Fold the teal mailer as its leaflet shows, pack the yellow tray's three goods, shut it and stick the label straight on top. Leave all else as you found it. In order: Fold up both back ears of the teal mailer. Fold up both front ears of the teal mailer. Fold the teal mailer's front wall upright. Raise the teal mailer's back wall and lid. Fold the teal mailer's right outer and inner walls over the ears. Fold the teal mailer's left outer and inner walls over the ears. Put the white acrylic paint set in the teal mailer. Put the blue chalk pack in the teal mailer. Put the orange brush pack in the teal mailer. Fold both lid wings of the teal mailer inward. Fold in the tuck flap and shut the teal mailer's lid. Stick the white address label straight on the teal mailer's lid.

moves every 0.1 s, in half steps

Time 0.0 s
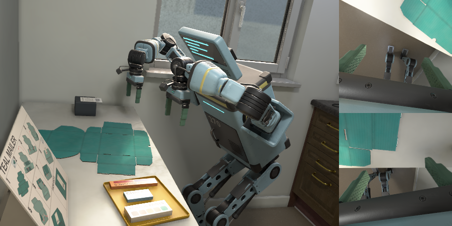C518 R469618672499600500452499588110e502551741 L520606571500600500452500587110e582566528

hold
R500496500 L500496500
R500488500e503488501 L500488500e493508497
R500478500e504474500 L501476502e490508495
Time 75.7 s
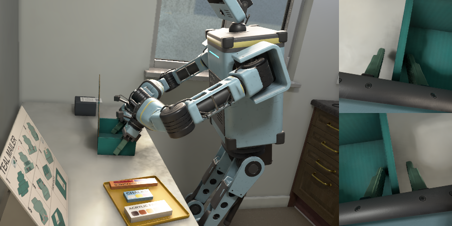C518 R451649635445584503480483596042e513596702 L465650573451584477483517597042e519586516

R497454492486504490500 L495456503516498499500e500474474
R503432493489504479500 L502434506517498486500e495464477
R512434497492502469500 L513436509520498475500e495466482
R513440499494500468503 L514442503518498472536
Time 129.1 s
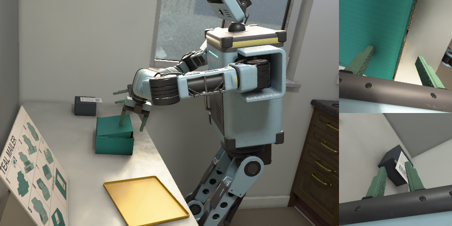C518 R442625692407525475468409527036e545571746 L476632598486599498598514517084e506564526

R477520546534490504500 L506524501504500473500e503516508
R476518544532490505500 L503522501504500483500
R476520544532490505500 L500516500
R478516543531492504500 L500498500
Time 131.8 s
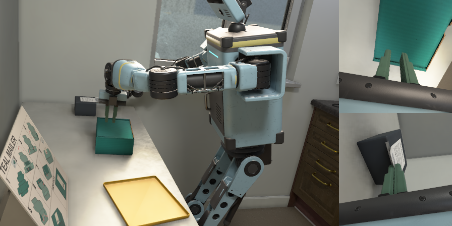C518 R421632702408529474473404492000e535579738 L453622587497600500598503518019e504558528

R502494503
R508478505 L500498500
R515462505
R524450508
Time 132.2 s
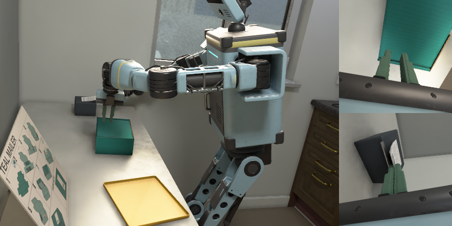C518 R422627703408529474472404492000e536575741 L452622586497600500598503519019e504558529

R530446509
R531444508
R528448506
R515468505
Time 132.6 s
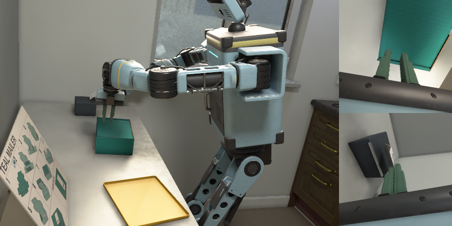C518 R429616704408529474472404492000e541564747 L452622586497600500598503519019e504558529

R504490502
hold
hold
hold
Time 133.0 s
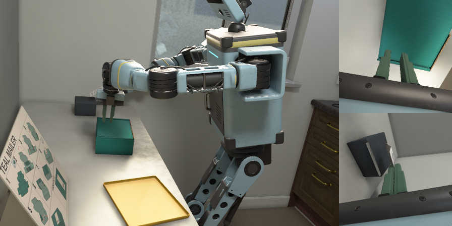C518 R429614705408529474472404492000e542563748 L452622586497600500598503519019e504558529

hold
hold
hold
hold
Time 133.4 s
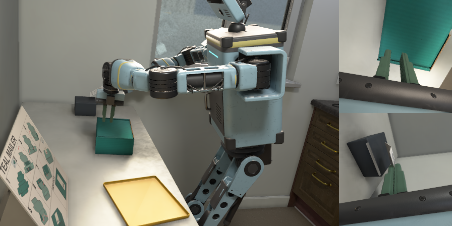C518 R429614705408529474472404492000e542563748 L452622586497600500598503519019e504558529

R514498460
R530498421500502500500
R535498406e477502491
R533498407502502499500
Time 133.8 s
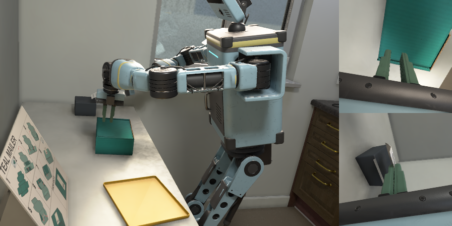C518 R434614691408529475472404493000e539563747 L452622586497600500598503519019e504558529

R531496411500502500500 L500498500
R532496413500502500500
R531500416
R530500417500502500500
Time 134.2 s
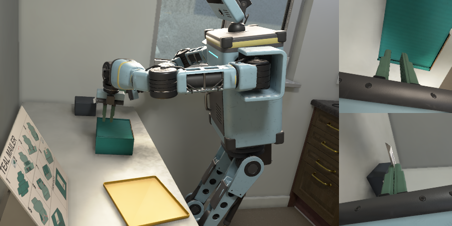C518 R440614674407529477472404492000e533568742 L452622586497600500598503519019e504558528

R530500417
R530498417500502500500e462532460
R531500418e460532457
R530500417500502500500e463538450
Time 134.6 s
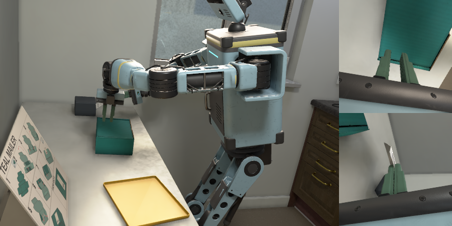C518 R448613653407529478472404493000e525576734 L452622586497600500598503519019e504558528

R530504417e464544445
R528500418498502501500e465542439
R530504421500502500500
R528500422500502500500
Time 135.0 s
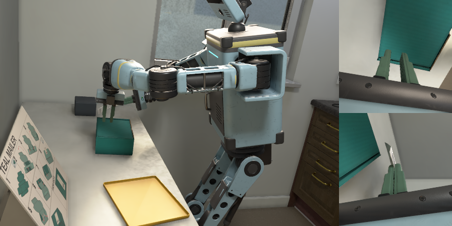C518 R454614635407529480471404494000e518585721 L452622586497600500598503519019e504558528

R528502425500502500500
R528504425
R527504423500502500500e480532425
R525504429e481526426
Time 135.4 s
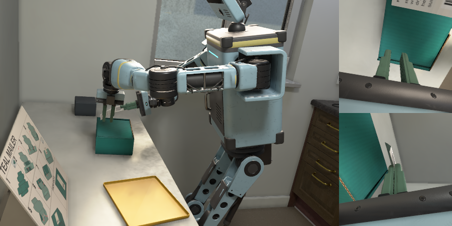C518 R460615618406530481471404494000e513594705 L452622586497600500598503519019e504558529

R517510456
R509520485
R504524500
R501526502 L500500500
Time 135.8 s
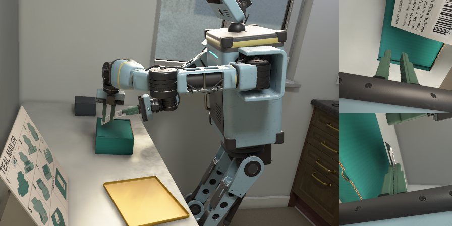C518 R463619612406530481471404494000e513597699 L452622586497600500598503519019e504558528

R501522502
R503518501 L500502504
R508522502 L497508533
R512528504 L493516564
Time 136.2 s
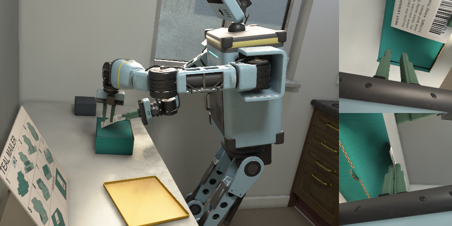C518 R464623612406529481471404494000e515599699 L452623588497600500598503519019e504559531

R512528504 L493520578
R509524503 L492524576
R507520500 L491538560
R504516500 L493550545500498500500e506518561
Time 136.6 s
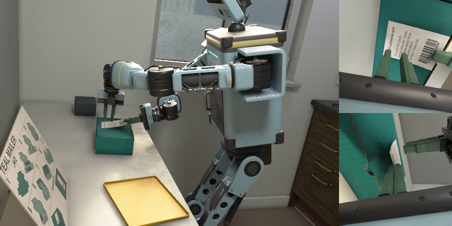C518 R466629613406529481471404494000e517601699 L450627603497600500598503519019e503562548

R502510499 L496544524e505514537
R500502500500500500514 L498526508e504510514
R500492500 L499512498
R502488499e493492500 L499508498
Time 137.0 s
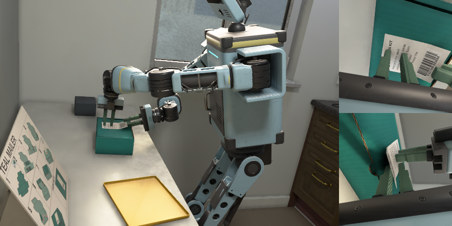C518 R466630613406529481471404494014e517602699 L450635607497600500598503519019e504564554

R503492501
hold
R501498502
R503496501
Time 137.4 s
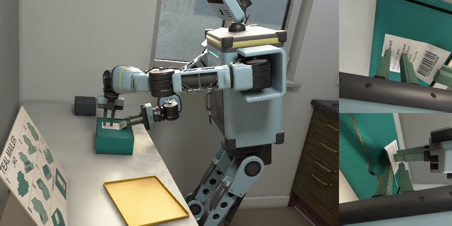C518 R467628613406529481471404494014e517601699 L450635607497600499598503520019e504564554

R520494506
R536488515500502500536 L499504498
R529476548 L499494498
R511466583e514462584 L504484500
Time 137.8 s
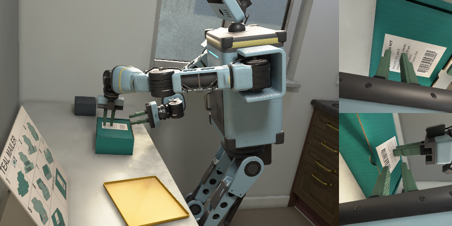C518 R472626618406530482471405494030e519601704 L450634607497600499598503520019e504564553

R501460602e517444601 L525484505
R501464594e525444594 L551494510
R501478557 L563500509
R499492517 L559502510
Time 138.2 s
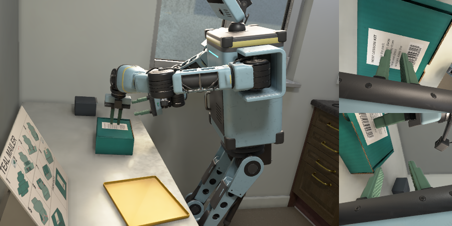C518 R473618636406529482471404494050e523590722 L459632609497600499598503519019e503564547

L535516506
L511524502
R500500500 L501518502
L500502500
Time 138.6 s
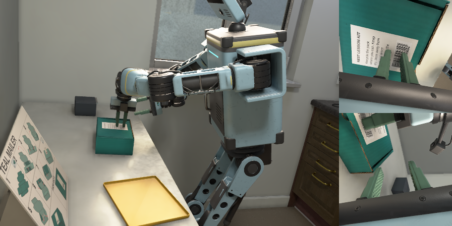C518 R473618636406529482471404494050e523590722 L463635610497600499598503520019e504566545

L500482500
L501456494
L505442468
L514448436500500500540
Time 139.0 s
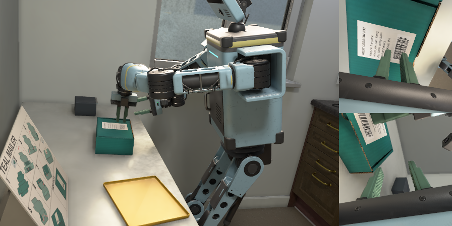C518 R473618636406529482471404494050e523590722 L464629609497600500598503519019e503562541

L515454416500500500540e506470410
L516458411500500500540e512470409
L519460412500500500531e519476412
L516464418e523480421
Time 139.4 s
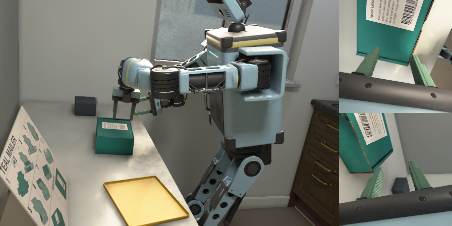C518 R473618636406529482471404494050e523590722 L468618588496600500598504520068e506556521

L510478449
L504494483
hold
hold
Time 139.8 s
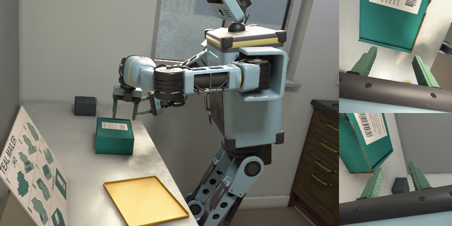C518 R473618636406529482471404494050e523590722 L469615582496600500598504520070e508555514

hold
hold
hold
hold
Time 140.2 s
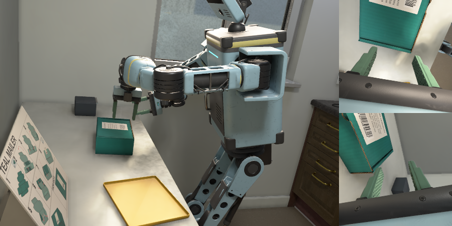C518 R473618636406529482471404494050e523590722 L469615582496600500598504520070e508555515

hold
hold
hold
hold
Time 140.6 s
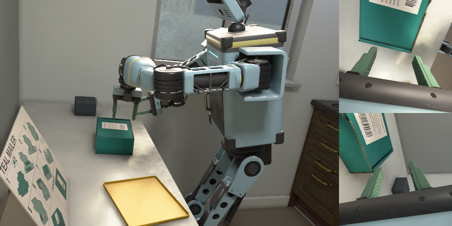C518 R473618636406529482471404494050e523590722 L469615582496600500598504520070e508555515

hold
hold
hold
hold
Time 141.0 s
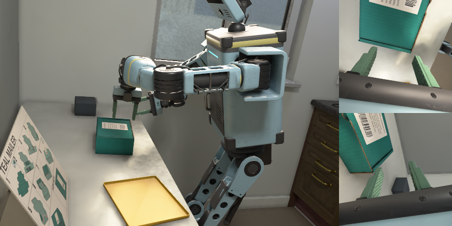C518 R473618636406529482471404494050e523590722 L469615582496600500598504520070e508555515

done
